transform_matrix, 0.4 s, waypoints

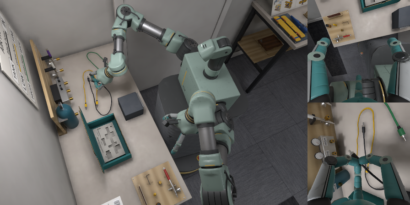R 549 -245 106, 55 -28 -79, -64 47 -61, 1, tips 0 -8 130, 9 3 133, -9 2 133. L 247 228 332, 17 1 -99, 44 -90 7, 142, tips 0 82 147, 71 -41 147, -71 -41 147. Base. Camera 474 484 1166, -17 -44 -88, -96 26 6
right matrix: -0.539 -0.635 0.553 0.549 -0.838 0.472 -0.275 -0.245 -0.086 -0.612 -0.786 0.106; gripper: 0.001; thumb: 0.000 -0.008 0.130; index: 0.009 0.003 0.133; middle: -0.009 0.002 0.133
left matrix: 0.882 0.440 0.168 0.247 0.446 -0.895 0.006 0.228 0.153 0.070 -0.986 0.332; gripper: 0.142; thumb: 0.000 0.082 0.147; index: 0.071 -0.041 0.147; middle: -0.071 -0.041 0.147
base: 0.000 0.000 0.000

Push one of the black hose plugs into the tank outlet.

right matrix: -0.065 -0.763 0.644 0.574 -0.989 0.133 0.058 -0.201 -0.129 -0.633 -0.763 0.093; gripper: 0.000; thumb: 0.000 -0.004 0.128; index: -0.003 -0.002 0.125; middle: 0.004 -0.002 0.124
left matrix: 0.882 0.440 0.169 0.247 0.446 -0.895 0.007 0.228 0.154 0.069 -0.986 0.332
